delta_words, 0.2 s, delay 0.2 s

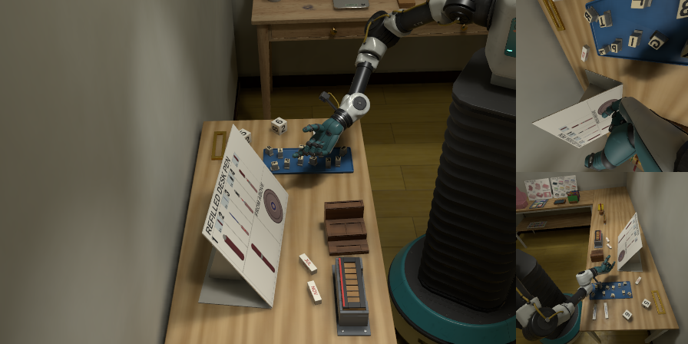R 70 1058 1351, -65 -36 -67, -36 92 -15, 51, tips 15 1 125, 15 90 126, 6 44 74, -10 40 67, -21 39 60. Base. Camera 1237, -3 65 76, 100 5 0

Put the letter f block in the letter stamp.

R left 40 down 23 away 56 tipnear 11 cw 20 tipright 20 close 24t500516499i500481499m500500500r500500500l500500500
